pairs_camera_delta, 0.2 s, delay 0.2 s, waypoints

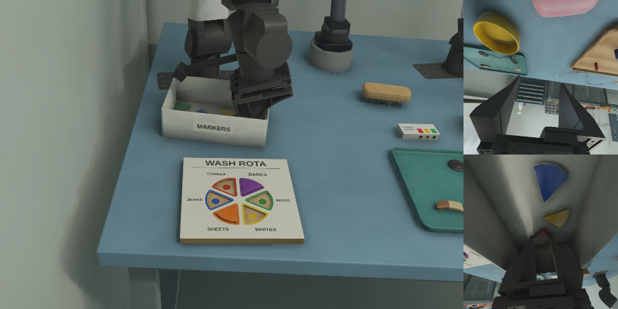R 24 -61 821, 24 74 63, 0 -65 76, 29. L 603 -137 811, -9 100 -2, 100 8 -2, 75. Camera 484, 7 -78 -63

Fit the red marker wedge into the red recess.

R: position x=-9 y=-16 z=-13 rotation rx=-1.5 ry=+3.7 rz=+4.7 grip=-5
